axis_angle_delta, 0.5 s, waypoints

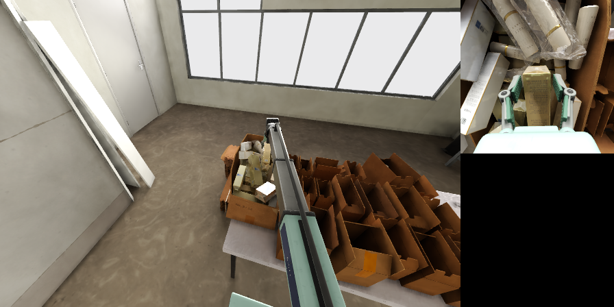R 1023 194 243, 24 1 -97, 5 -100 0, 58. Base. Camera 37 193 974, 74 21 -64, 27 -96 0

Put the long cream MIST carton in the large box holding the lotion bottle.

position: -4.2 -0.9 5.3; rotation: 0.11 -0.38 -0.92 1.4
base: 0.0 0.0 0.0
